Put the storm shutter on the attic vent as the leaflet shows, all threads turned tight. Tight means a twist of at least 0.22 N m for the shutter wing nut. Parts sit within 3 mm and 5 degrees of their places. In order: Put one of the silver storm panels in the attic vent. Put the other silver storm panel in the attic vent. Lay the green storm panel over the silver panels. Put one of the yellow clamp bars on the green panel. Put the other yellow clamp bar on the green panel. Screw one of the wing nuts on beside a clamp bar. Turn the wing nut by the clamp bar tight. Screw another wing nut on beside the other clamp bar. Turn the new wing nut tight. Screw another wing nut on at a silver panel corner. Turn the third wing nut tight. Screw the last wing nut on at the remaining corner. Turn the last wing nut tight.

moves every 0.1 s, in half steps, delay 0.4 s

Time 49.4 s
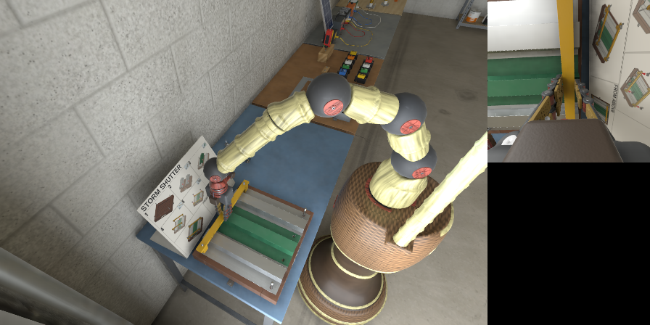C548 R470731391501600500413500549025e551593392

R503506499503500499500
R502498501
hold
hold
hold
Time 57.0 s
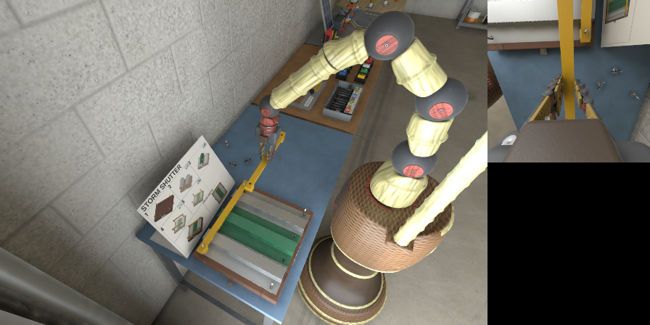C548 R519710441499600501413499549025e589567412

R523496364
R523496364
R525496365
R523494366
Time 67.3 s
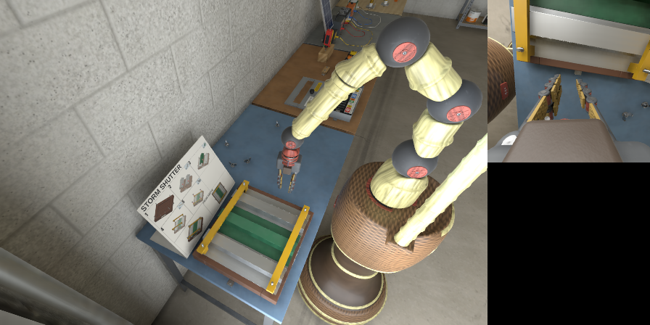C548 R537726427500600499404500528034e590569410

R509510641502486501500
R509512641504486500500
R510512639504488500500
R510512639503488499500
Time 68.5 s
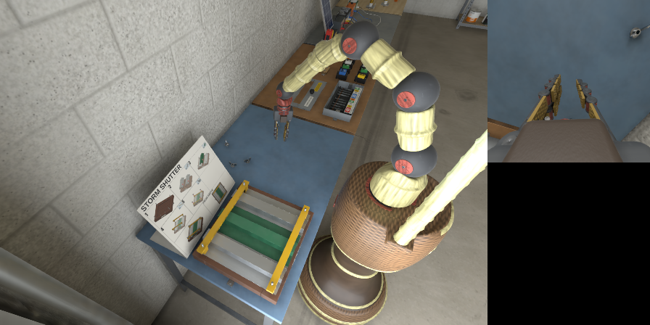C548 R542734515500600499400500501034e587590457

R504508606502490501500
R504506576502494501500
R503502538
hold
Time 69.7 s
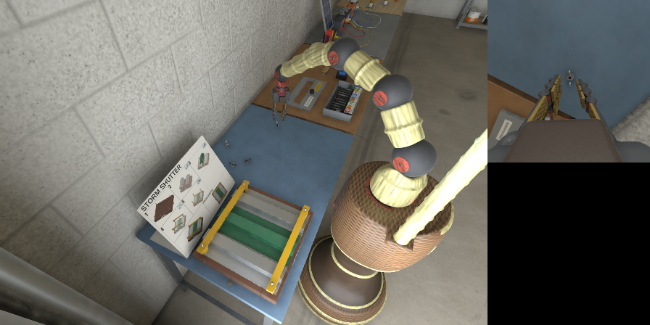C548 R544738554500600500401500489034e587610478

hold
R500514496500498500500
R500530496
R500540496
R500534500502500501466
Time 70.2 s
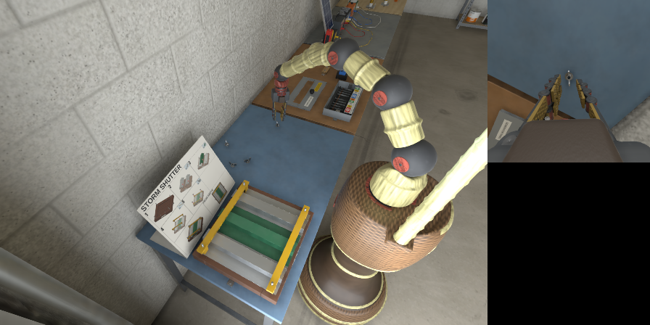C548 R544738554500600500401500489034e587610478

R501530498
R501524498
R501514498
hold
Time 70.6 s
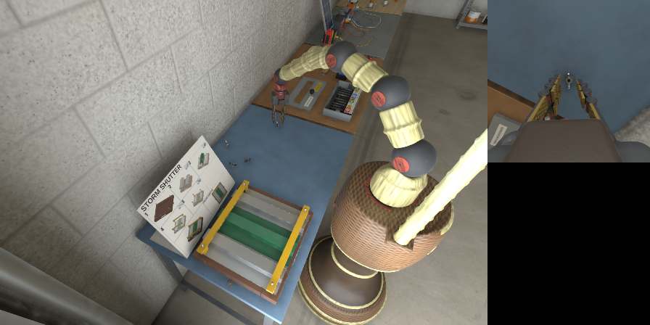C548 R544745554500600500401500489034e586614479

hold
hold
hold
hold
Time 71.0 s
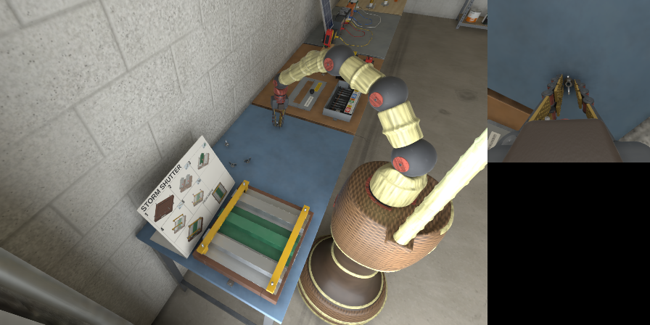C548 R544750554500600500401500489017e586617480

hold
hold
R500494496
hold
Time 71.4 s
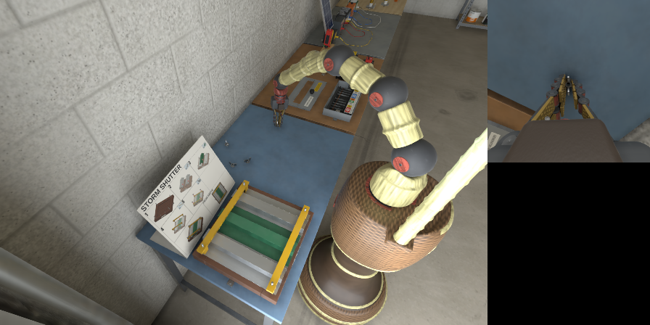C548 R544750554500600500401500489012e586617480

R502494496
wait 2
R503490473
R505484443
R507474407
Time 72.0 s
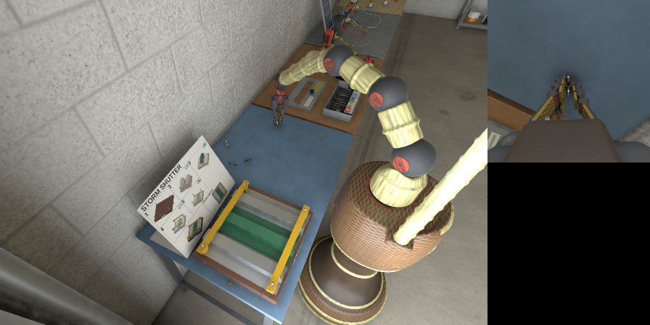C548 R544750554500600500401500489012e586617480

R508468384
R509466373
R510466371
R510468371
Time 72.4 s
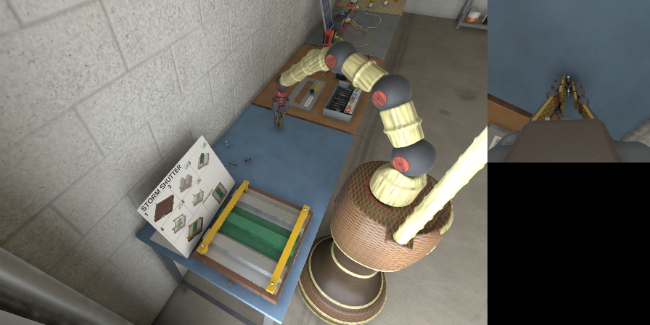C548 R544747543500600501401500489012e586609474

R510468369
R510468369
R510466369
R510466369
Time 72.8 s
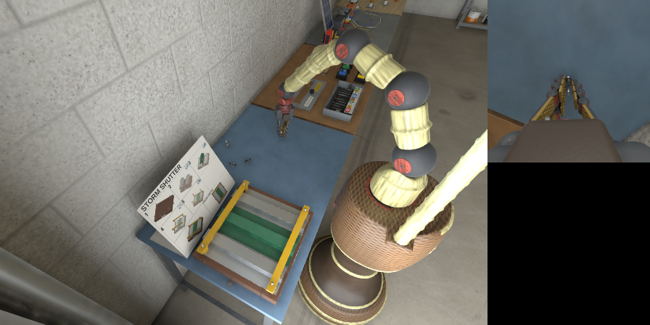C548 R546741517499600501401500489012e587593459

R508468369
R508468369
R510468369
R510468369
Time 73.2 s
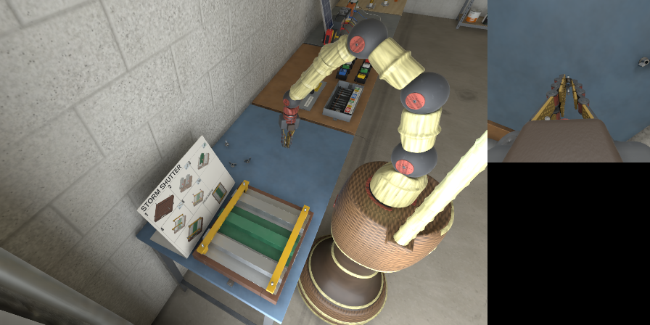C548 R548735489500600501401500489012e590580443

R510468369
R510466371
R510466371
R510468371
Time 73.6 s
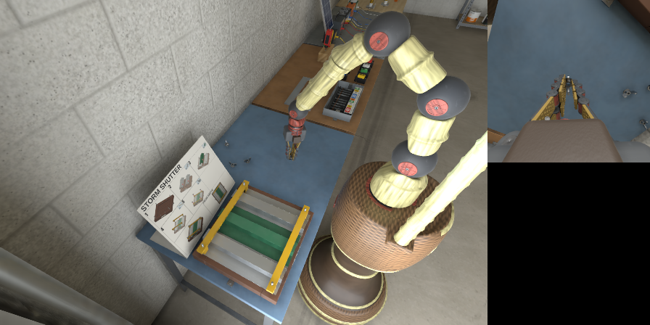C548 R550729462500600502401500489012e595571426

R510468371
R510468371
R509468373
R511470374
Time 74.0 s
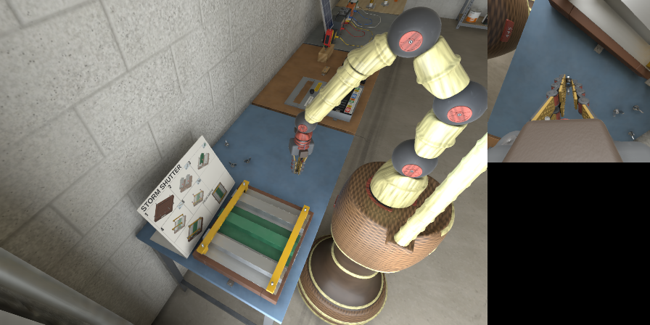C548 R552722434500600502401500489012e602564410

R510476380
R506490405
R504504434
R502506466
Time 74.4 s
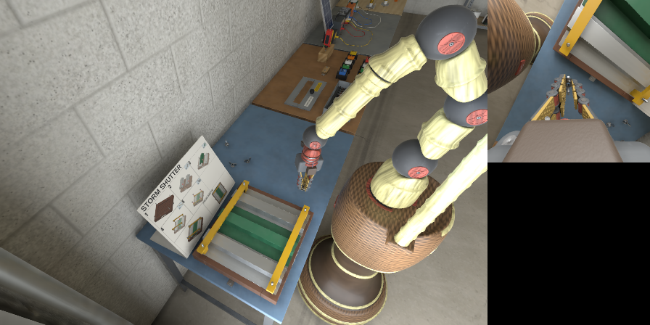C548 R554716408500600502401500489012e611560398

hold
hold
hold
hold
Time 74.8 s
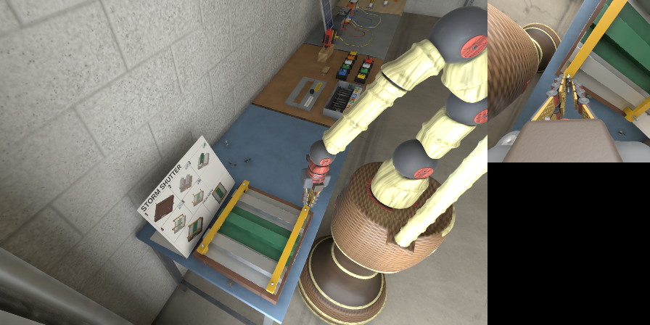C548 R555717392500600501401500488012e612559393

hold
R501498503
hold
hold
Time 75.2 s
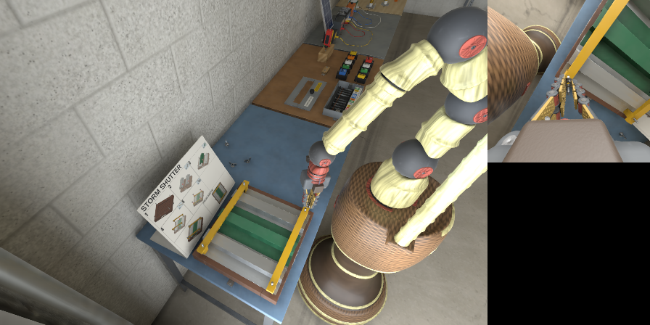C548 R555716392500600500401500489012e612559394

hold
R503508503
R503520508
R501526507500502500500
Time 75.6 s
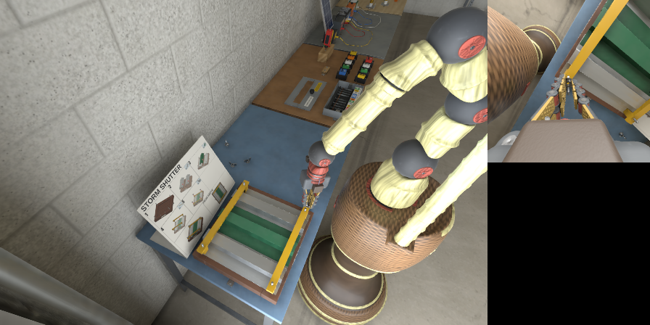C548 R555717393500600500401500489012e611560394

R502524505
R503520503
R504514502
R504508502
hold
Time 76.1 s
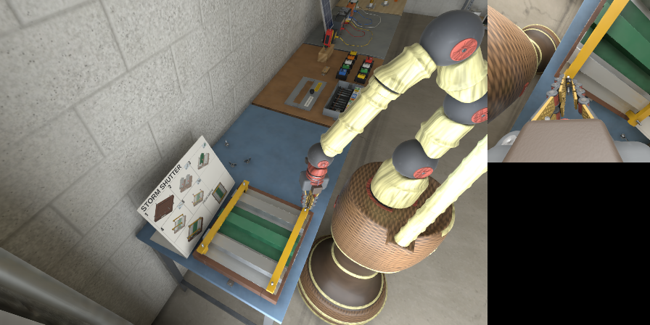C548 R555721394500600500401500489012e606562394

hold
hold
hold
hold
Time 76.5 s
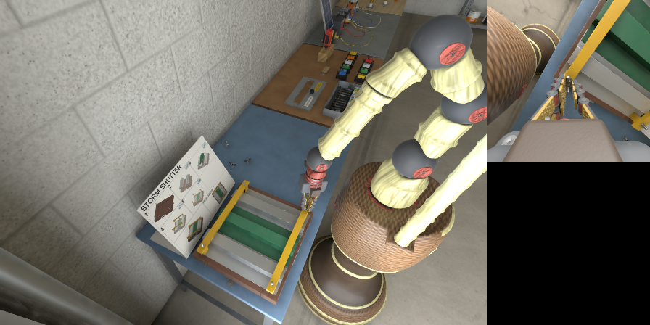C548 R555725394500600500401500489012e604563394

hold
R504496502
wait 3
R503502499
R503508499
R502510501
R502508501498498499500
R502504501
hold
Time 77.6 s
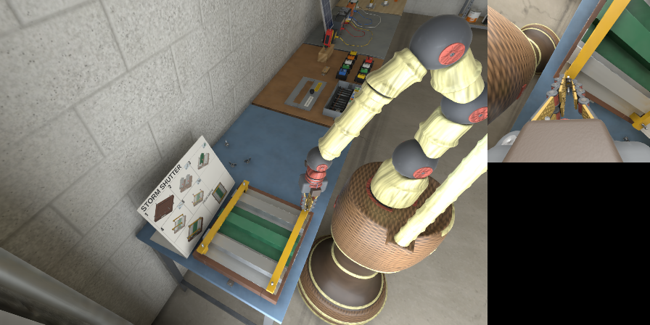C548 R555725394500600500401500489012e603564394

hold
hold
R504502502
R502508501500502500500
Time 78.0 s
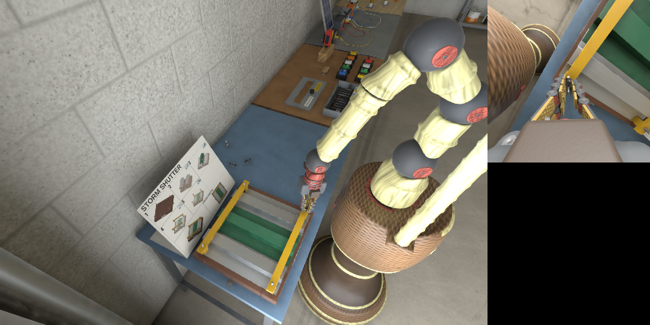C548 R555727394501600500401501489012e601564394

R502508501500512500500
R503506499501526503500
R502502501501550503500
R502502501500572500500
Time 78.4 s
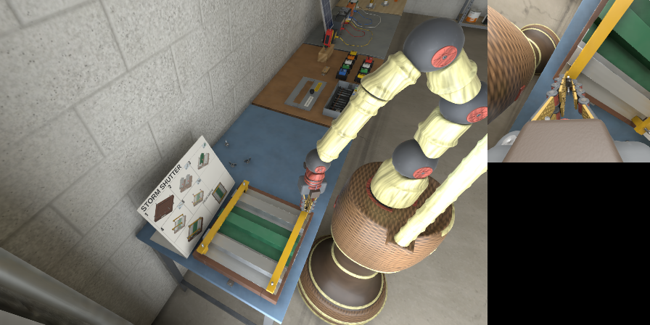C548 R555728394501600500401501489012e600565394

R502502501500592500500
R504502500500604500500
R504502500499610502500
R504500500500612500500
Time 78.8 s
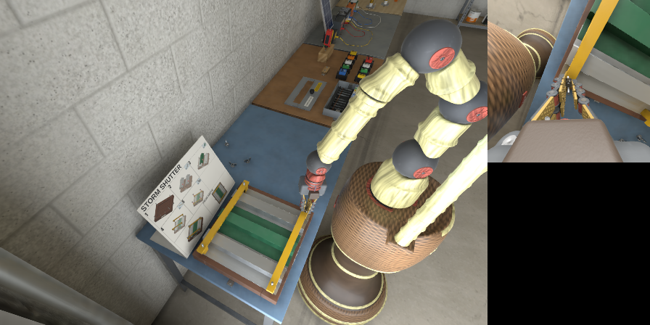C548 R555729394500600500401500515012e599565394

R504500500500614500500
R504498500500614500500
R503498499500612500500
R503498497500612500500
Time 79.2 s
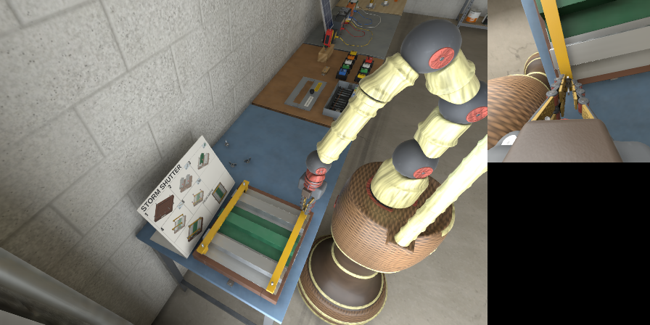C548 R555729394500600500437500578012e600565394

R503498497499610502500
R503498497499610502500
R503498497499612502500
R502498496500612500500
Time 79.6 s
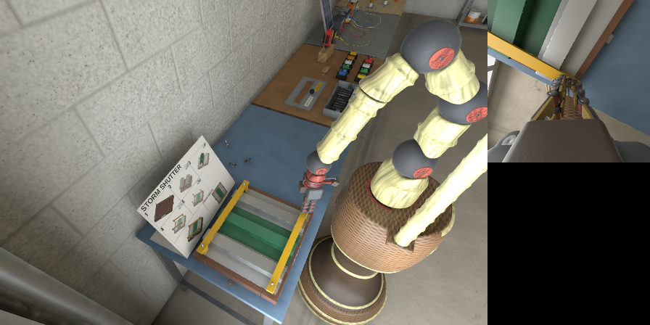C548 R555729394500600500514500599012e600565394

R502498496500610500500
R502498496499610502500
R502498496499612502500
R501498498499612502500
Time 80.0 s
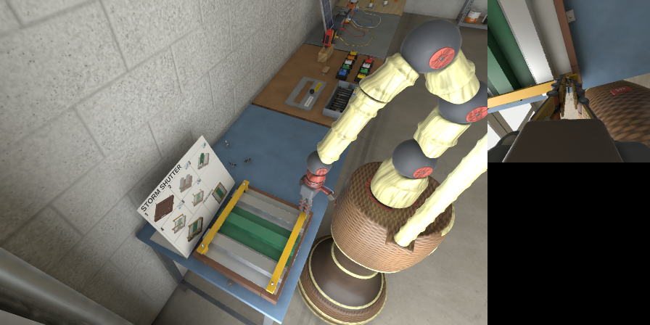C548 R555729394500600501582500558012e600565394

R501498498499612502500
R499498497499612502500
R499498497499610502500
R499498497499608502500
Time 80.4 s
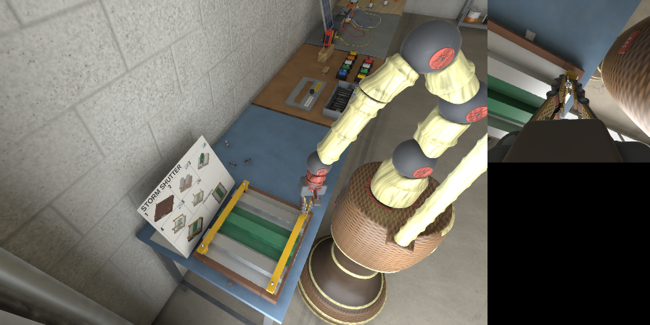C548 R555729394500600501598500481012e600565394

R500498500499590502500
R500498500499566502500
R501496498499536502500
hold
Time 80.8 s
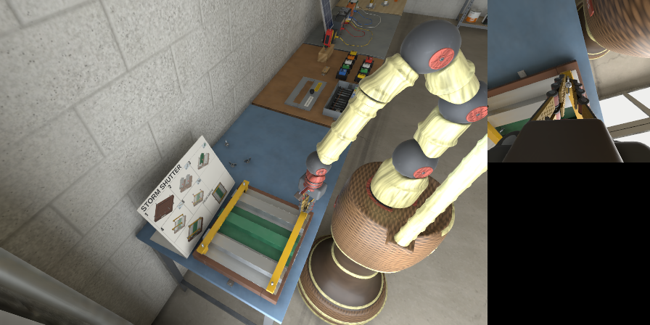C548 R555729394500600500555500416012e599565394

hold
R501498498500496500540
R503498499500492500540
R503498499499486502540
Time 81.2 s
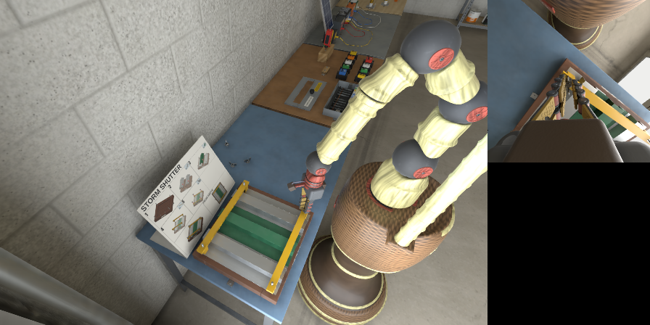C548 R555729394500600500517500401012e600565394

R503498499499480502540
R503498499500470500540
R504496502500458500540
R503498503500442500534
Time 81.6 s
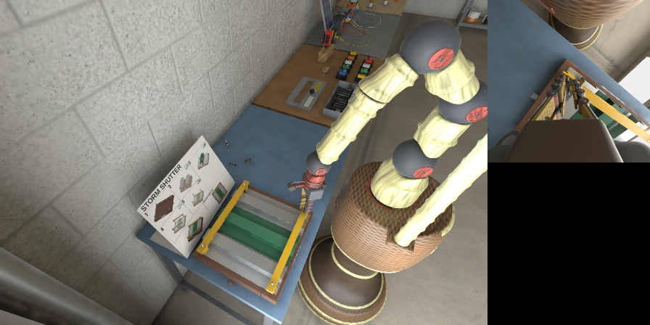C548 R555729394500600500520500402012e600565394

R504496502498428499500
R502496501498410499500
R502496501499396502500
R504498502499390502500
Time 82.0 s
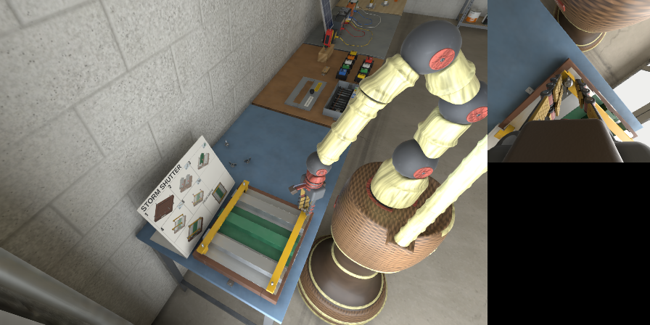C548 R555729393500600501544500410038e600565394

R504498500500388500500
R502498501500388500500
R502496501500388500500
R501496503500388500500
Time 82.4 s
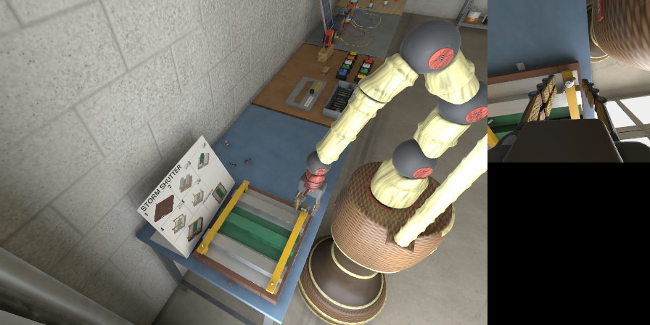C548 R555729394500600500590500457058e600565394

R504496502500388500500
R502498501500388500500
R502498501500386500500
R502498501500386500500
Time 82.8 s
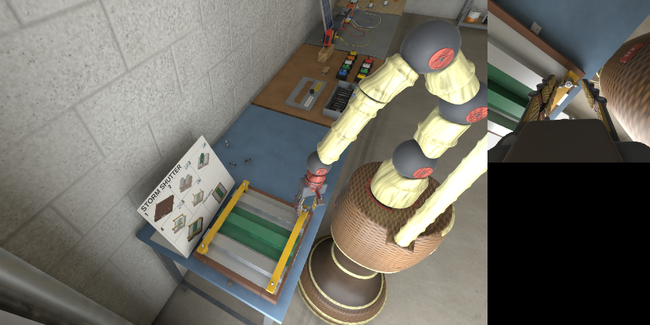C548 R555729394500600500593500537058e600565394

R502498501500388500500
R502496501500388500500
R502496501500388500500
R502498501500388500500
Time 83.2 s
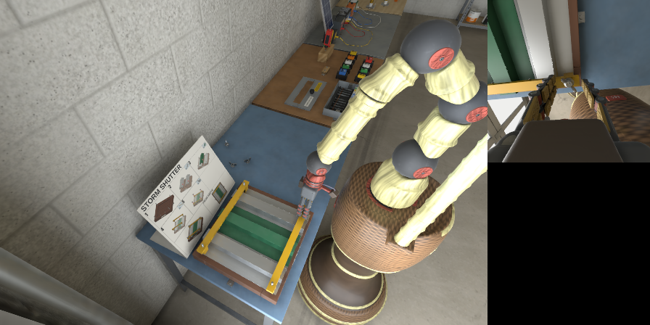C548 R555729394500600500536500593058e599565394

R502498501500388500500
R502496501500388500500
R502496501500388500500
R503498499500388500500
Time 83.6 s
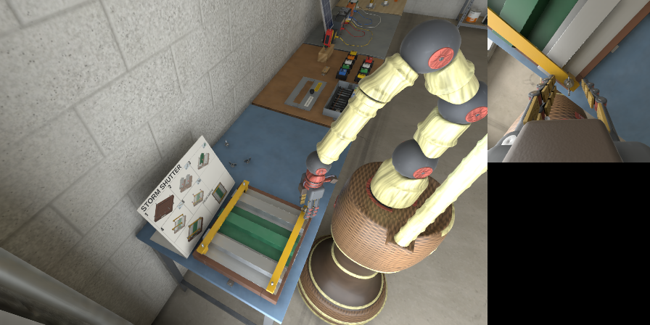C548 R555729394500600500456500590058e599565394

R503498499500388500500
R502496501500388500500
R502496501499386502460
R502496501499386502460
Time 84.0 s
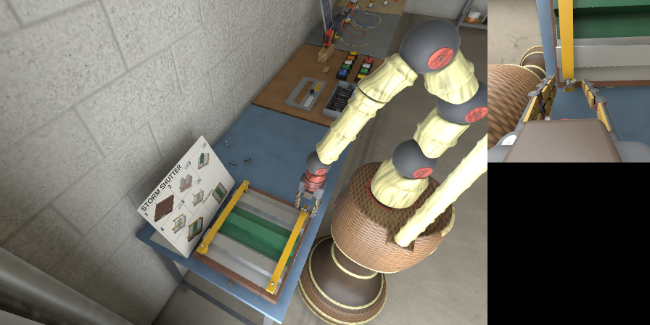C548 R555729394500600500404500529058e599565394

R504498500500390500460
R504498500500402500500
R503498499500416500460
R502496501500436500461
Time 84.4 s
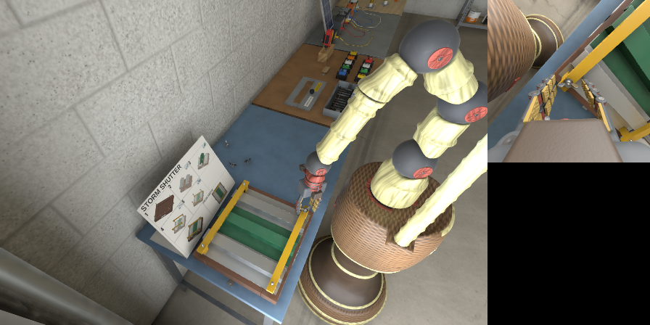C548 R555729394500600500414500449058e599565394

R502496501500456500500
hold
R502498501500504500500
R500498500500524500500
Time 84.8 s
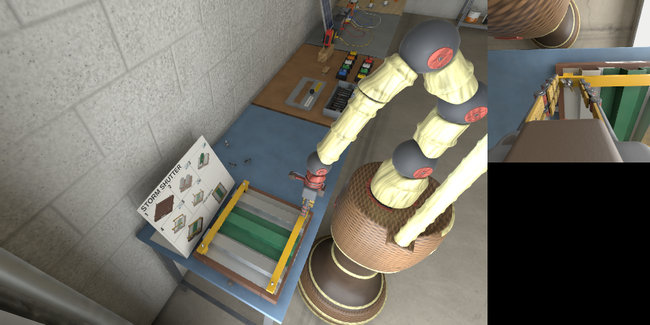C548 R555729393500600500465500406036e599565394

R501498498500536500500
R501498498499554502500
R500498500499572502497
R500498500500594500497
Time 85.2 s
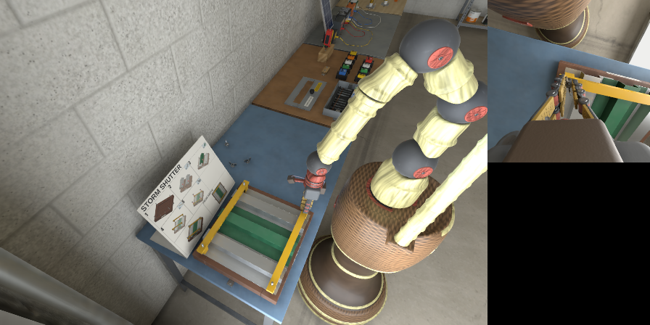C548 R555729394500600500474500404013e598565394

R500498500500612500497
R502498501500620500497
R502498501499622502506
R502498501499622502500
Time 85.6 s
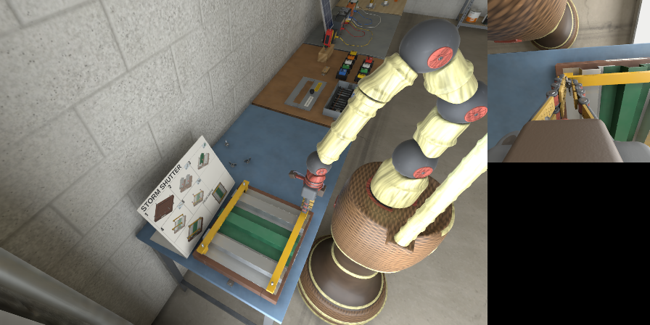C548 R555729394500600500436500423013e598565394

R502498501500620500500
R502498501500618500500
R503498499500618500500
R503498499500620500500
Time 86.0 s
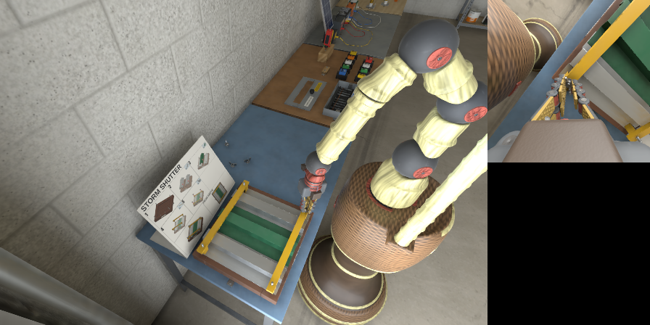C548 R555729394500600500400500498013e599565394

R504498500500620500500
R504498500499620502500
R504498500499620502500
R503498499500620500500
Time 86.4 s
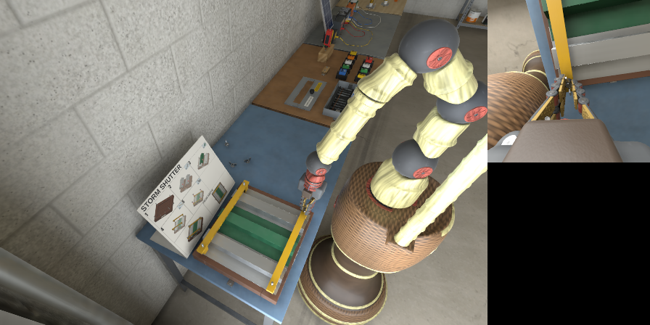C548 R555729394500600500434500575013e598565394

R503498499498618499500
R503498499497618501500
R503496497499620502500
R503496497500620500500
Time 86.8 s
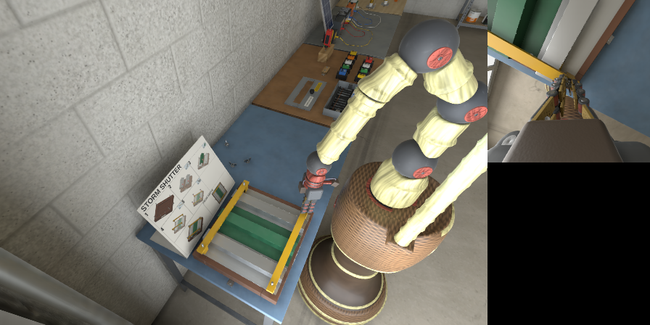C548 R555729394500600501515499599013e598565394

R503496497500620500500
R503496497499620502500
R503498497499620502500
R501498498499618502500
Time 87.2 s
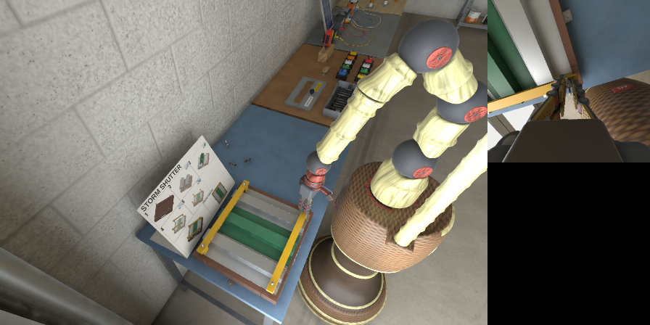C548 R555729394500600501585500552013e598565394

R501498498499618502500
R501498498500620500500
R501498498500616500500
R501496498499594502500
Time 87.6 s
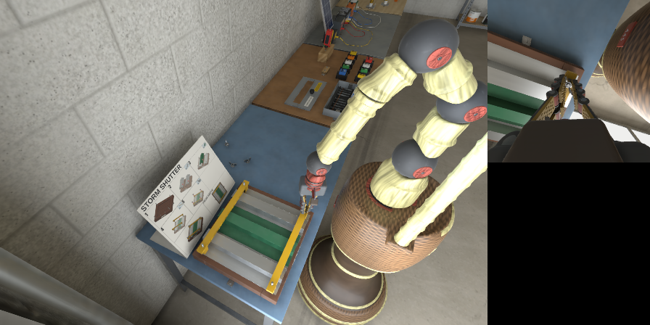C548 R555729394500600500595500469013e598565394

R501496498499568502500
R501496498499538502500
hold
hold
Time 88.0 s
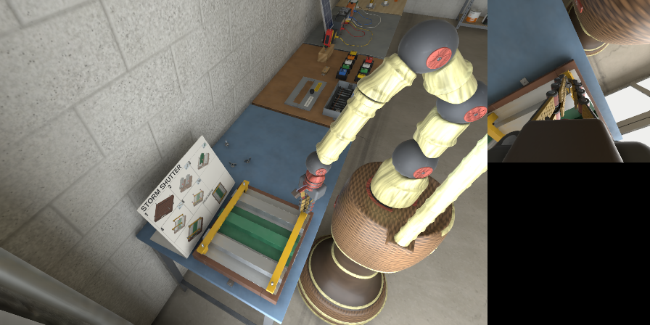C548 R555729394501600500540500409013e598565394

hold
R503496499500496500540
R503496499500490500540
R503496499500484500540
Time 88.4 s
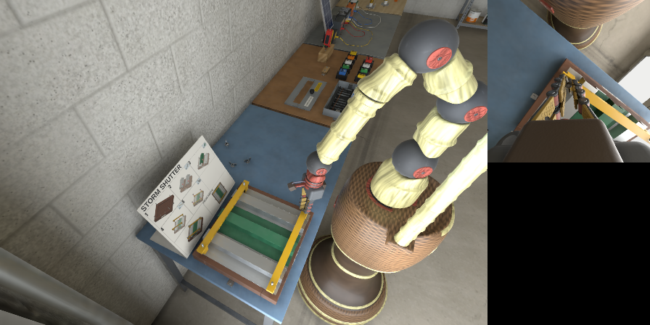C548 R555729394500600500518500402013e598565394

R503496499499480502540
R503496499499470502540
R502498501500458500540
R504498502500444500533
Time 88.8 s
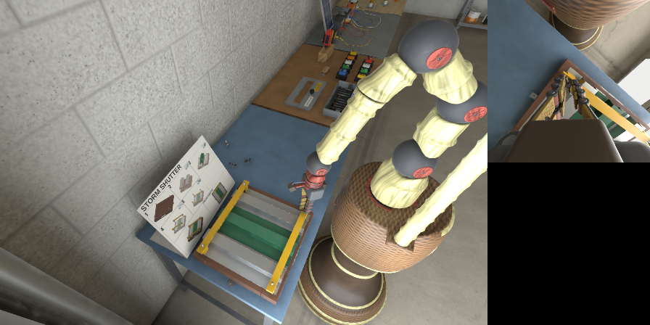C548 R555729394500600500523500403013e598565394

R504498502500430500500
R504496502500410500500
R504496502500396500500
R504498502500388500500
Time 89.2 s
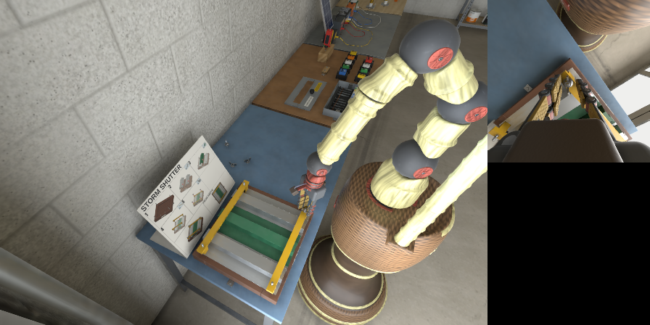C548 R555729393500600500550500414042e598565394

R502498501500388500500
R502498501500388500500
R502496501500388500500
R504496502501388498500
